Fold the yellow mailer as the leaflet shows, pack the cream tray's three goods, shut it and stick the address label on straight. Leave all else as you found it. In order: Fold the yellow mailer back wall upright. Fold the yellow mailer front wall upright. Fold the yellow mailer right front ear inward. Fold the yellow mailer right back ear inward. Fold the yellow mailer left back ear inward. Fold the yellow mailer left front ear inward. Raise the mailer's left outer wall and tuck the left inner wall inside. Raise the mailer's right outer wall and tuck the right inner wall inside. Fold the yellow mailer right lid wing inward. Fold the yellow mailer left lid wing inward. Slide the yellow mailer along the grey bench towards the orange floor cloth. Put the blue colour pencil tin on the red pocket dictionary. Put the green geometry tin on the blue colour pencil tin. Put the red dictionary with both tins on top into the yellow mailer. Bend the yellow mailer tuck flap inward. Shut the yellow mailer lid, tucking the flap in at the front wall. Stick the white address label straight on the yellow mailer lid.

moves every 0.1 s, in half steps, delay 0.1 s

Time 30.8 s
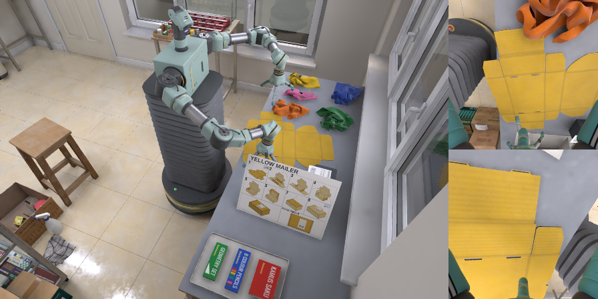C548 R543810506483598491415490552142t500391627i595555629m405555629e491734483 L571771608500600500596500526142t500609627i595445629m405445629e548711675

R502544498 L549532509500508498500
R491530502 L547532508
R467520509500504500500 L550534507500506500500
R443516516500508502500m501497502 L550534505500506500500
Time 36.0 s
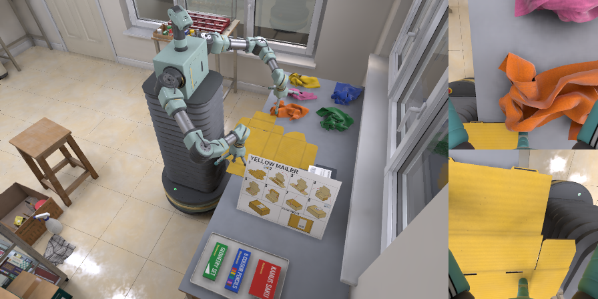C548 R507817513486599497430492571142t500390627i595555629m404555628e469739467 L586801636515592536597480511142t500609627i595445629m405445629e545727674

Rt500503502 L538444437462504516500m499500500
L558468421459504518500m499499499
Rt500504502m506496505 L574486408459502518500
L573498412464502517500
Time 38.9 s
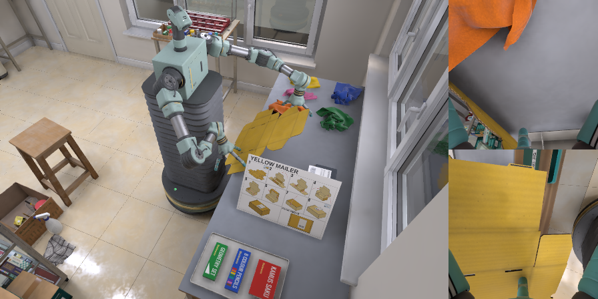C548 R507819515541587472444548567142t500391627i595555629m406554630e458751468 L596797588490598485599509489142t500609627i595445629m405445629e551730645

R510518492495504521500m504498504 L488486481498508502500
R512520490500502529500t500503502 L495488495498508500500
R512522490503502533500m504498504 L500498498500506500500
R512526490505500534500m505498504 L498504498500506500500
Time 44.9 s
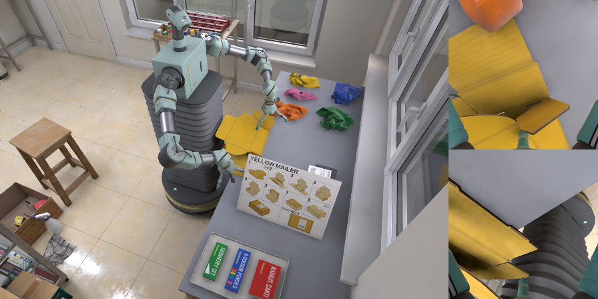C548 R501823500517593531402512516142t500391627i595555629m405555629e440730452 L562811594505600503597496477142t500609627i595445629m404445628e546738659

hold
hold
Lm507514507
Rt500508505
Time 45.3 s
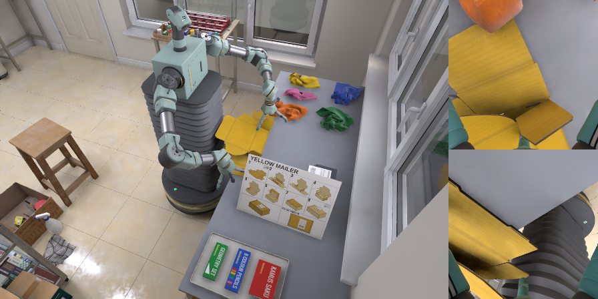C548 R501823500517593531402512516142t500391627i595555629m405555629e440730452 L562812594505600504597496478142t500609627i595445629m403449629e546738659

Lm507511506
Lm507510506
hold
Lm507509506
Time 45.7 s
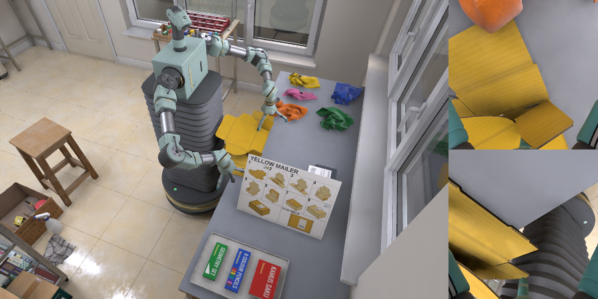C548 R501823500517593531402513516142t500391627i595555629m405555629e440730452 L562812594506600505597495478142t500609627i595445629m403450629e546738659

Lm507508506
Rt500507505
Lm507507506
Lm508507506
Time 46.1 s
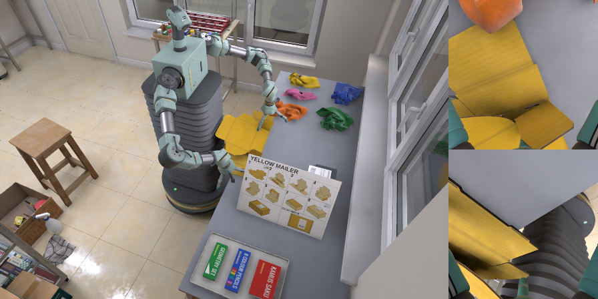C548 R501823500517593531402513516142t500391627i595555629m405555629e440730452 L562812594506600505598495478142t500609627i595445629m403449629e546738659

Lm508506506
Lm508506506
Lm508505506
Lm508504506
Lm509504506
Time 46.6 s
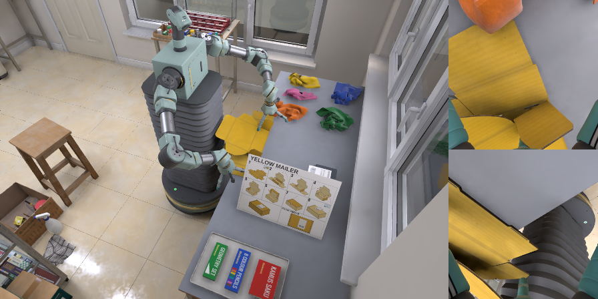C548 R501823500517593531402513516142t500391627i595555629m405555629e440730452 L562812594506600505598495479142t500609627i595445629m404448629e546738658

Lm509503506
hold
Lm509503506
hold
hold
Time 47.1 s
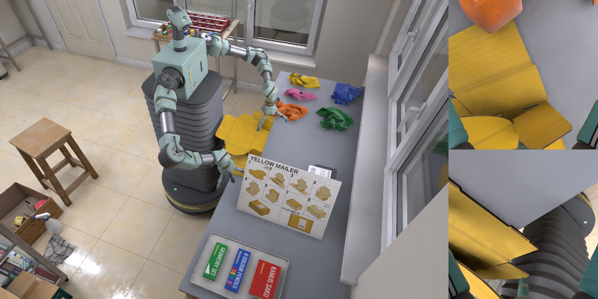C548 R501823500517593531402513516142t500391627i595555629m405555629e440730452 L563812594506600505598495480142t500609627i595445629m405445629e546738658

Lm508504506
L502516509
R492520510504508519500 L500510508512500492500
R494520525507524516500 L500504510510500494500
R499522534509534516500 L500500508507502495500
R500522537509536514500 L502498509
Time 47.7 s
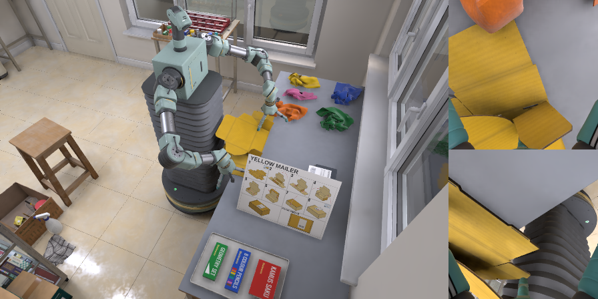C548 R501823501519593531403513520142t500391627i595555629m405555629e440730452 L562812594506600505598495481142t500609627i595445629m404446629e546738658

R501520535509534516500 L505496507507502495500m508502505
R501522533509532514500 L505496507m507501505
R501520531509532514500t500507506 L505496505505502497500m507500504
R501522531509532514500 L503496505m506499504
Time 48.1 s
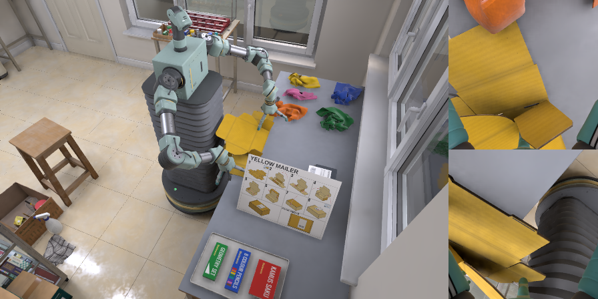C548 R503823505526592530408514537142t500391627i595555629m405555629e439733453 L562811595506600506598495481142t500609627i595445629m406448630e546737659

R502520529509530514500 L503494503502502498500m506499503
R504520528509530514500 Lm505499503
R508524530508532512500 L504494501500502500500m505498503
R513530534503540507500t500508506 L504492501m504498502
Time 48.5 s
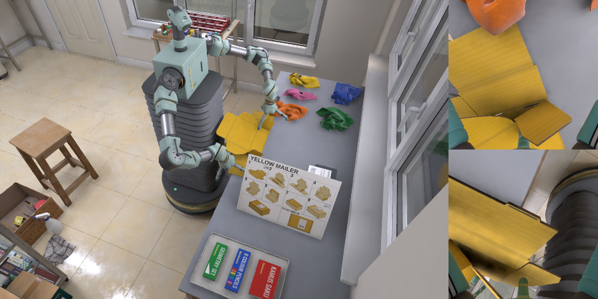C548 R505824509532591527415515551142t500390627i595555629m405555629e439737454 L563810595506600506598495481142t500609627i595445629m407447631e547737659

R515536534497542503500 L502492502500502502500m503498502
R517540532493542503500 L498492502m502498501
R511536525497532505500t500508506 L509488498497502503500
R503530515 L527478490492506507500m501499500
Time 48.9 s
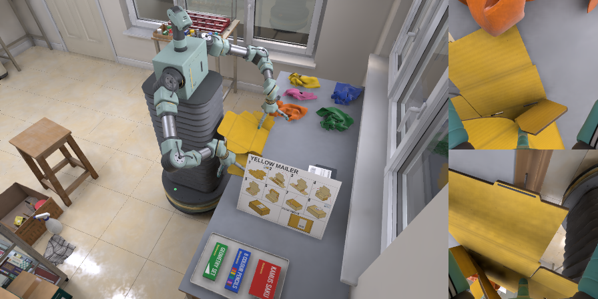C548 R509826513542590515428522566142t500390627i595555629m403556627e439745458 L563809595505600505598496481142t500609627i595445629m407445631e547736660

Rt500509506m504498504 L547468482490510510500m500498499
R493524505m505497505 L558462478487512513500
Rm506496506 L565466475487512512500m498499498
Rm507495506 L573474473488512510500m497500498
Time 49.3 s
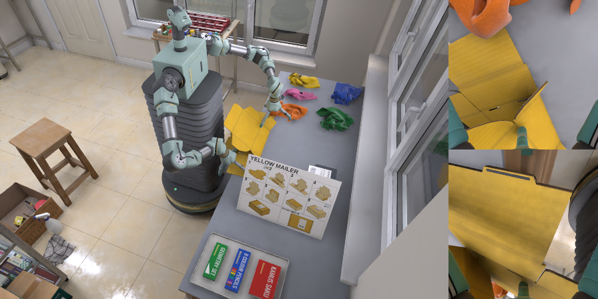C548 R510826514545589512433524571142t500390627i595555629m401558625e440748460 L568805593500600501597500477142t500609627i595445629m408444631e548734659

Rm507495506 L579484474492508507500m497501498
Rm507495506 L585492478
Rm507495506 L579496485500498500500
Rm507494506 L568500490500494498500
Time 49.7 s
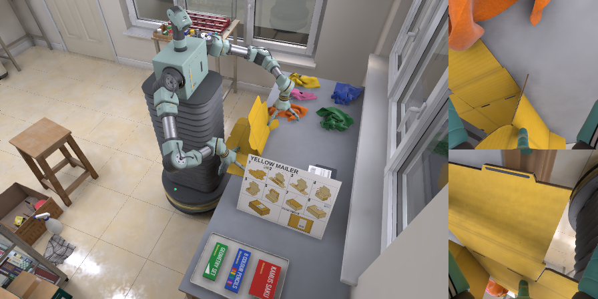C548 R510826515545589513433523571142t500390627i595555629m403557627e440747459 L580802589496600496596503472142t500609627i595445629m405445629e549733653

Rt500510507 L546500496
Rm508493507
L510500500
hold
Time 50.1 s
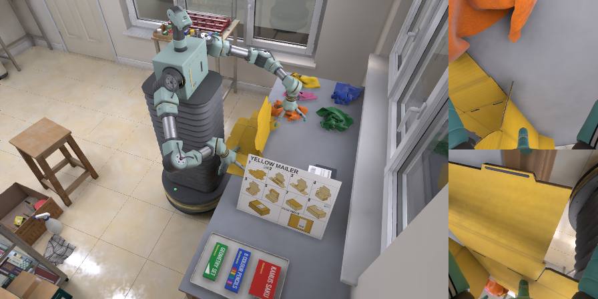C548 R510826515545589513434523571142t500390627i595555629m403557627e440747459 L588802588496600496597503475142t500609627i595445629m405445629e550733647

Rm508493507
hold
Rt500511507m508492507
Rm509492507
L500500500
Rm509492507 L502502502
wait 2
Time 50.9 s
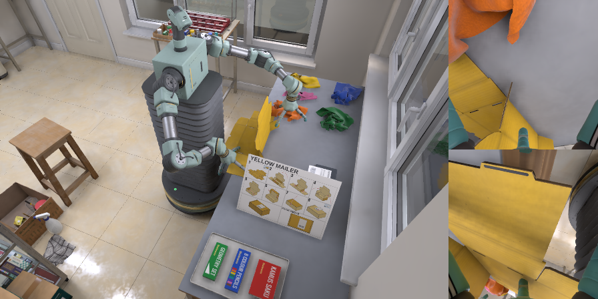C548 R510826515545589513434523571142t500390627i595555629m404555628e440747459 L589802588496600496597502475142t500609627i595445629m405445629e550733647

hold
Rt500512508
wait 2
Rm509493507 L500494529503492497500
L499486559505482495500
Rm509494507 L499476588512472490500
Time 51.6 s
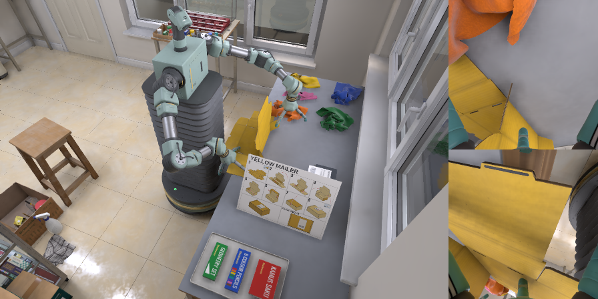C548 R510826515545588514434523571142t500390627i595555629m404555628e440747459 L589803589497600496597502475142t500609627i595445629m405445629e550733647

L497466598517464487500
L494460593524462485500
Rt500513508 L492456582526460483500
L493458570528462484500
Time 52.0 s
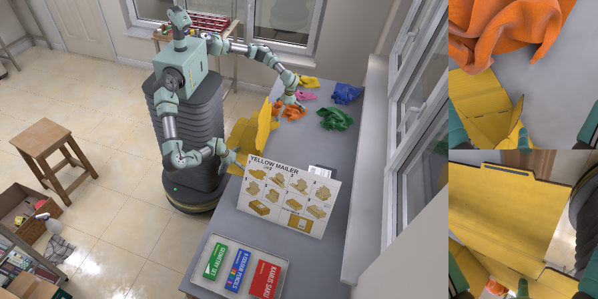C548 R510826515545589513434523571142t500390627i595555629m404555628e439747459 L589799603503600504600497492142t500609627i595445629m405445629e549729659

L491462568528466486500
L485468585530476486500
L480472608532484486500
R491528502501502515500m509494507 L475474624534488487500
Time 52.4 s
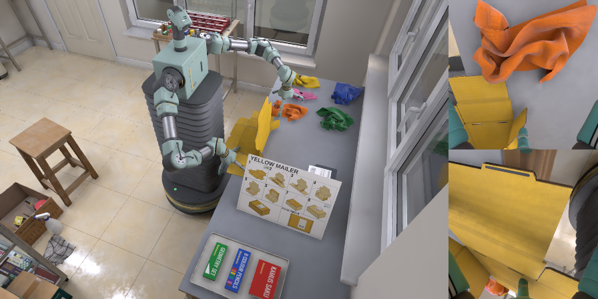C548 R510826515545589513434523571142t500391627i595555629m404555628e440747459 L588792615509598519599489510142t500609627i595445629m405445629e550723664

L475478625534490487500
L479496604527492490500
L484522581520494492500
L490556555
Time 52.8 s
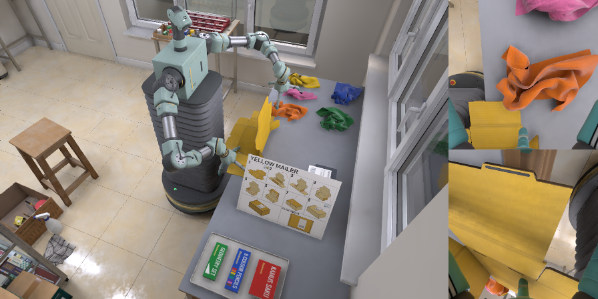C548 R510826515545588513434523571142t500391627i595555629m404555628e440747459 L584789634514592536597480513142t500609627i595445629m405445629e547718674

Rt500513508 L494580538
L499582522
L499572512
L499556504
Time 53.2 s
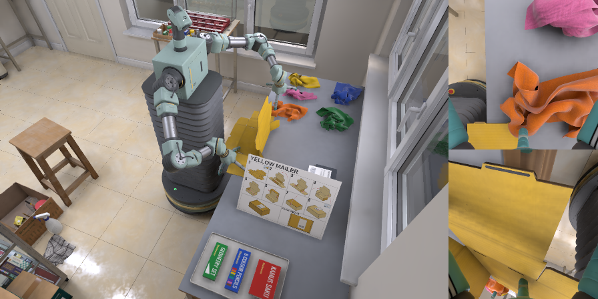C548 R510826515545588513434523571142t500391627i595555629m404555628e440747459 L583799642515590541597478513142t500609627i595445629m405445629e545724677

L500544502
L507528508
L519512516
L527504524
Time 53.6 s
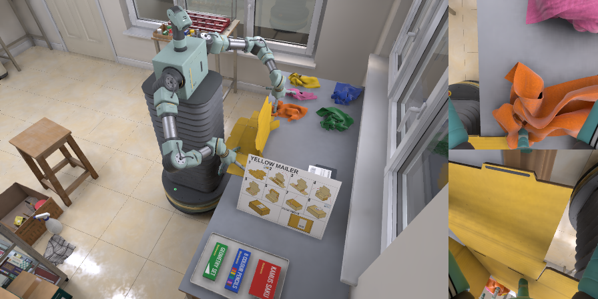C548 R510826515545588513434523571142t500391627i595555629m404555628e440747459 L583807642515590541597478513142t500609627i595445629m405445629e544728676

L534502532
L537504535
L535504534
L527496524
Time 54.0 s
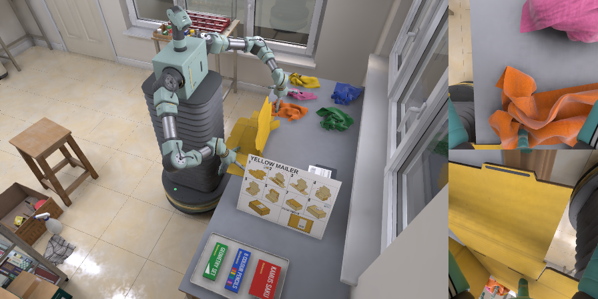C548 R510826515545588513434523571142t500391627i595555629m404555628e440747459 L587807646515591540597478513142t500609627i595445629m404444628e543728677

L517482514
L507460504m500501501
L500436492
L483424476493492503500
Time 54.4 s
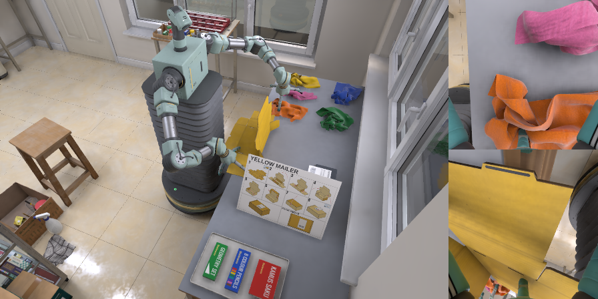C548 R510826515545588513434523571142t500391627i595555629m404555628e440747459 L591806649515590540597478513142t500609627i595445629m404445628e543727678

L468420460482486506500
L454430447476480509500
L444444437474478509500
Rt500514508 L429468421476478507500
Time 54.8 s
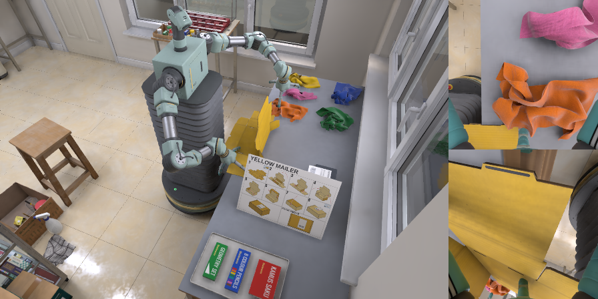C548 R510826515545588513434523571142t500391627i595555629m404555628e440747459 L587794644511593535596481520142t500609627i595445629m404445629e544721680

L417490410478478505500
L422504415483482504500
L437508433487486505500
L460506458491490504500
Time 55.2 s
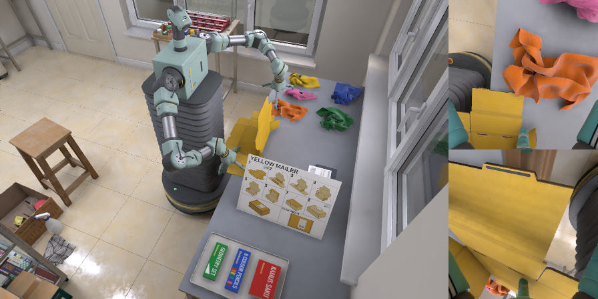C548 R510826515545588513434523571142t500391627i595555629m404555628e440747459 L576791631505597524594486533142t500609627i595445629m404445629e545719679

hold
Rt500513509 L492500492
hold
L500498498
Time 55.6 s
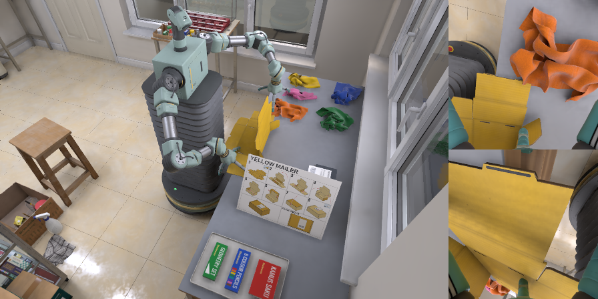C548 R510826515545588513434523571142t500391627i595555629m404555628e440747459 L571792626503598521592489537142t500609627i595445629m404445629e545719678

hold
R492524500499502516500t500512508i496498503 L497498495
R492508500496502526500t500515511i489493508m513492509 L477504483496494499500
R490488500492500535500t500513511m512493509 L453508463494488501500
R490464498490500547500i490494507 L433506430494480501500
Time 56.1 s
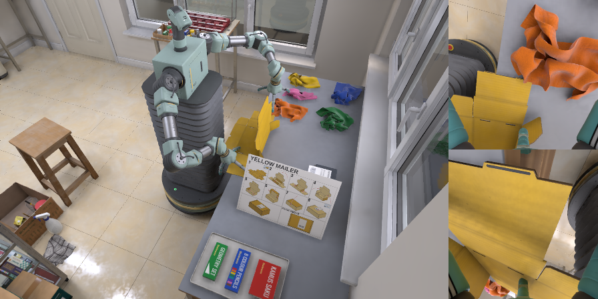C548 R510825515542590513433521571142t500390627i589551634m405555629e440747459 L569792625503598520592490538142t500609627i595445629m404445629e545719678

R491446496485498552500t500512510i491495507m512493509 L425502402494478501500
R488432497484496554500t500514510i489494508m511494508 L427496394498478500500
R488422497485496552500t500517511i489494507m510495507 L441492403498480500500
R489424504487498542500t500515509i489494506m510494508 L476488421500486500500
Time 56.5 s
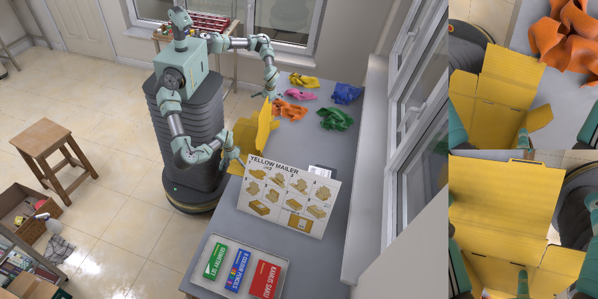C548 R509818514519598506429509570142t500404638i578545642m417548638e452741459 L559793611500598518587491549142t500609627i595445629m404445629e548720670

R490434516489504530500t500512507i490495504m510494508 L509486439
R493450541493516513500t500508504i492495502m510494506 L526494457498500500500
R496464565497526497500t500507502i489493501m512493504 L523504470497508495500
R498470584497534485500t500506501i490494500m512493502 L509526475494520490500
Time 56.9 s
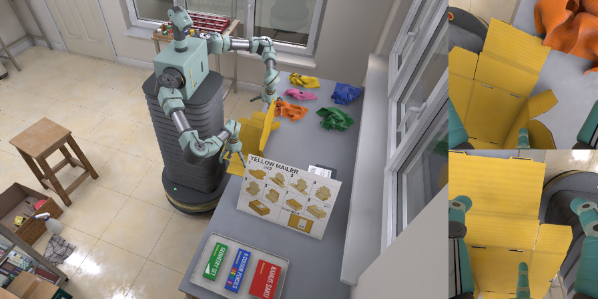C548 R507809517505600500431503572142t500419647i566538647m428541646e464732461 L560792601500598517585491552142t500609627i595445629m404445629e551719660

R496474593498538479500t500506499i491495499m511494500 L500546473493532484500
R495474597499540475500t500506499i491495499m509495499 L490562469490540479500
R495474599499542475500t500509500i490495500m509495500 L489572465491544477500
R493474599501542476500t500510500i495498500m510494500 L485584464490538479500
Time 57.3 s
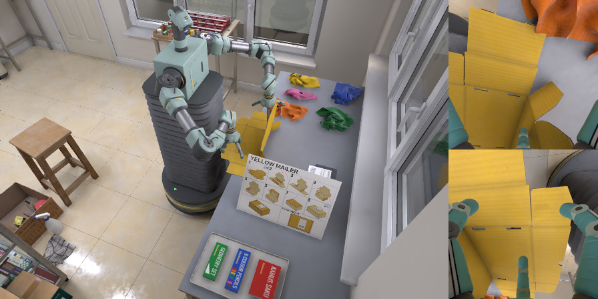C548 R507805530515599497447510584118t500427646i554531646m442533647e472734466 L560799596510599513591486539142t500609627i595445629m404445629e551725658

R493474599501542476500t500510500i495497500m511494500 L483594468493528484500
R490474600501542476500t500509500i496498500m504498500 L484588478
R488476600499542475500t500508500i497498500m504498500 L488572487
R489478588499538477500t500509500 L493552494
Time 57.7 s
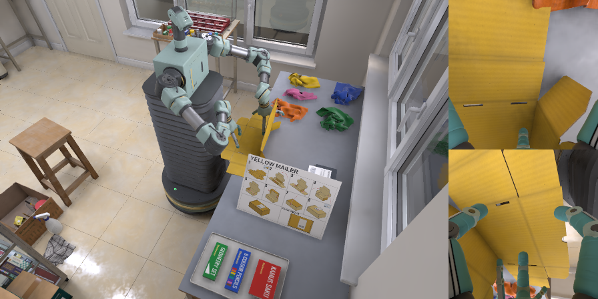C548 R506801545526596493468516593099t500439647i547528647m451528647e485737478 L559813591519598508594479525142t500609627i595445629m404445629e548736655

R491482570500530482500t500508501i485491499m516491499 L496538499
R492488545501520488500t500499500i499500500m502499500 L498526502m502500501
Rt500499500i499499500m502499500 L495522503
Rt500500499i507504500m494504500 Lm504501502
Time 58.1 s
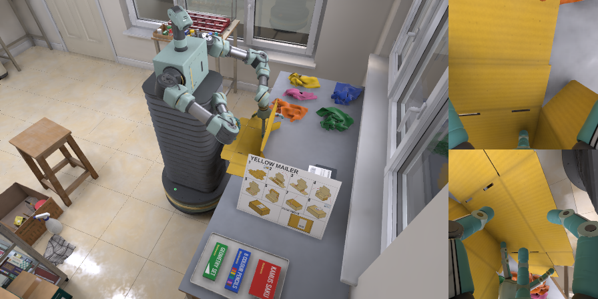C548 R505799556534593488484518597084t500445647i541524647m459524647e497737494 L559817591519598506595480525142t500609627i597444627m402444626e546740655

R500498500m496502500 Lm504501503
Li498501502
Li497500503
Li496500503m503500502
hold
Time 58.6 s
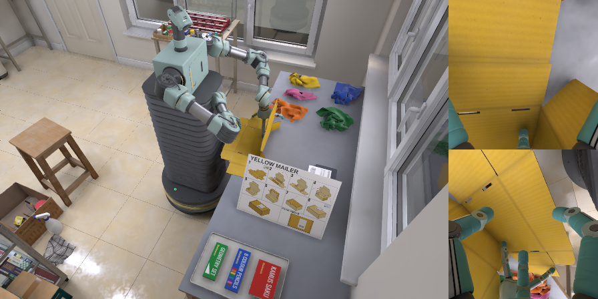C548 R505799556534593488486518597090t500447646i546527646m454526647e499737496 L559817590518598504595482525142t500609627i598445627m404445628e546740655

R498512502 Li494501504
R498536502
R497566503 Li494501504m504500502
R497588503500502500500
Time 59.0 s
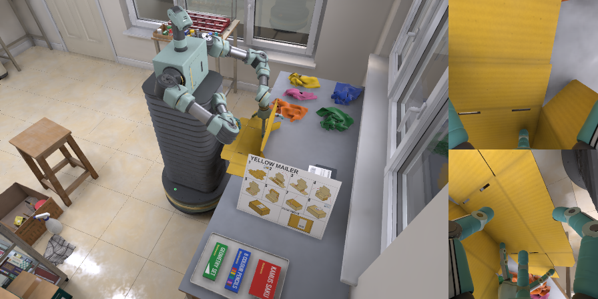C548 R505801557534593488486518597090t500447646i546527646m454526647e498738496 L559817590517598505595482525142t500609627i597445628m403445628e546740655

R500590502e449576497
R504570499 Li494500503
R518542494
R536518485 Lm505499502
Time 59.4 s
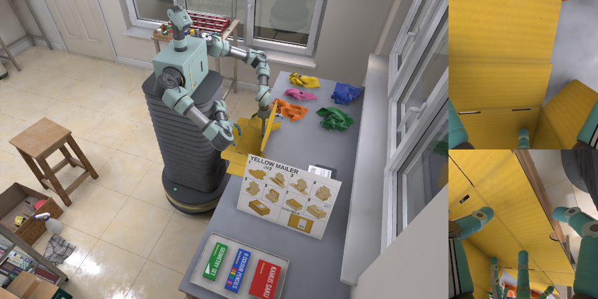C548 R505814557534593487486518597090t500447646i546527646m454526647e491749496 L558817590517598505595482525142t500609627i596446628m404446628e546740655

R543498483 Li494499503m505498502
R534482485
R523460491
R516434493
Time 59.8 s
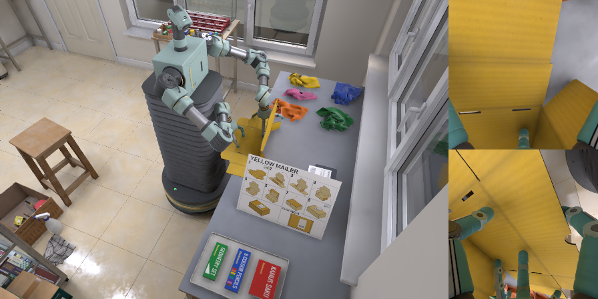C548 R510815555534593488486518597093t500447646i549528646m454526647e490749494 L558817590517598505595482525142t500609627i596446628m404446628e546740655

R523416491i496497501 Li494498503m505497502
R536410487i494496501 Lm506497502
R553418481i493496501 L497520505i493498503
R567432476i492495500
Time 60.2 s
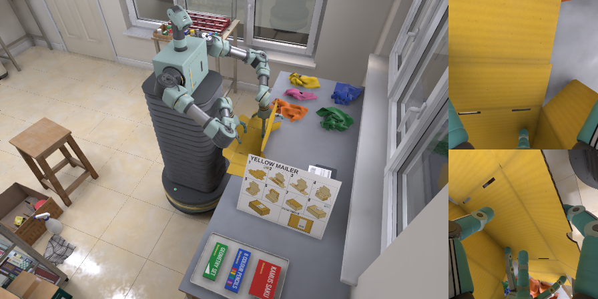C548 R514804553534593488486518597094t500447646i551529647m454526647e494741492 L559817590517598505595482526142t500609627i596445628m404445628e546740655

R578450470i491495500 Li493499504
R585470465i490495500e495476478
R590492464i489495500e488498481
R590516464i488494500 Lm506497503
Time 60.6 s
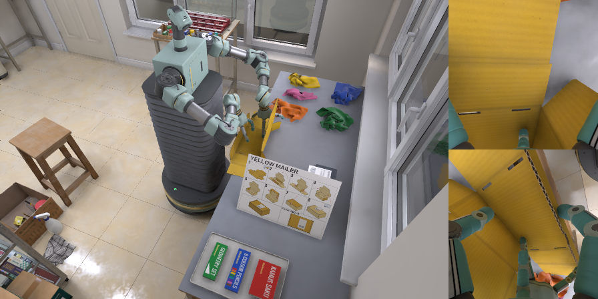C548 R525797549534593488486518597094t500447646i551529647m454526647e496733489 L559817590517598505595482526142t500609627i596444628m404445628e546740655

R581536469i487494500
R568550472i486493499 Li492500505
R547546480i486493499
R528530486 Lm508498504
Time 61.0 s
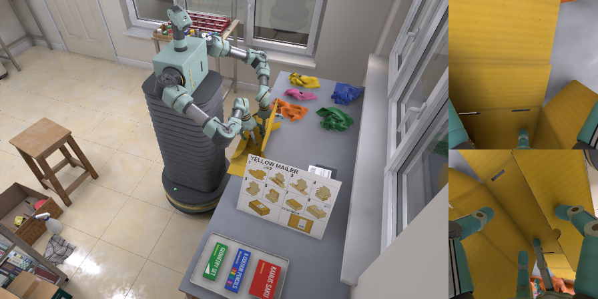C548 R536801546532594489486517598094t500447646i551528645m454526647e494735487 L559817591517598505595482526142t500609627i596444628m403444627e546740655

R517524487i483493502
Ri480492503 Li493501504
Ri479491503 Lm508498504
Ri478491503 Lm508498504
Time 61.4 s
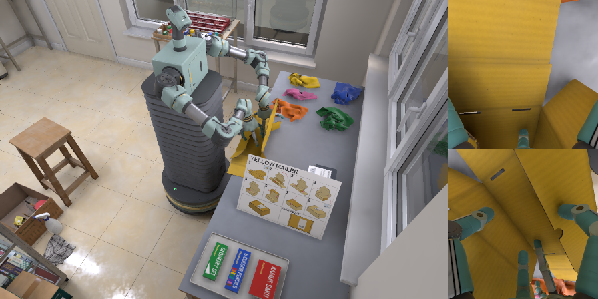C548 R537802546530595490485515598095t500447646i553529644m454526647e493736487 L559817591517598505595482526142t500609627i596445628m404445628e546740655

Ri477490503
Ri476490502 Lm509498504
Ri475490502
Ri474490502
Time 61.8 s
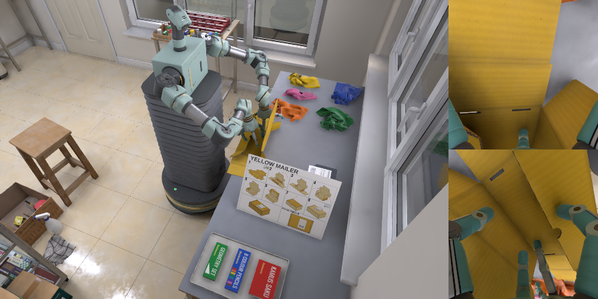C548 R537802545529595490485515598093t500447646i550528646m454526647e493736487 L559817590517598505595482526142t500609627i596445629m404446628e546740655

hold
Ri476491501 Lm508496503
Ri475491500 Lm508495503
Li492499504
hold
Lm509495503
Ri475491499
Ri474491499 Lm509494503
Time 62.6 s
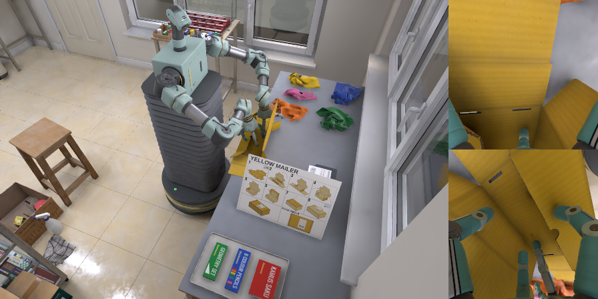C548 R537802546529595490484515598092t500447646i548527647m454526647e493736487 L559817591517598505595482527142t500609627i595445629m404446628e546740655

Lm509494503
hold
Lm509493503
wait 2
Ri477493499 Li493501504m510493503
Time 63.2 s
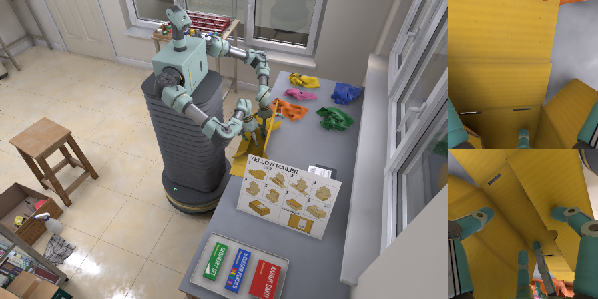C548 R537803545530595490484515598090t500447646i546526646m454526647e493736487 L559817591517598506594482528142t500609627i595444628m404445628e546740655

hold
Li494501504
hold
Ri478493500
hold
Ri478494500
Li493502505
Ri479494500
R516518491
R519522490
R510510494
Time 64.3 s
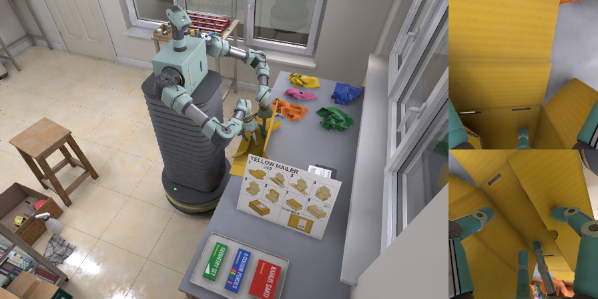C548 R537803545530595490484515598090t500447646i546526646m454526647e493736487 L559817591517598505594482528142t500609627i596445628m405445629e546740655

R492488500i479494500
R467468509 Li492502506
R444454521i480494499
R426452529i487495499
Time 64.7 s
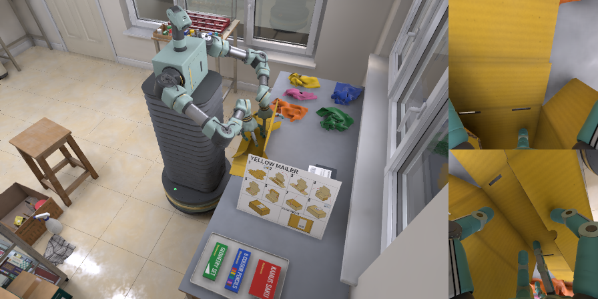C548 R536801545531595489485516598086t500447646i539525648m454526647e493735487 L559817590517598505594482528142t500609627i597444628m405445629e546740655

R417464533i496499499
R425468525i501501500 Li491503507
R443464506i506503500 Li490503507
R462454488i509504500 Li490503507m508495503
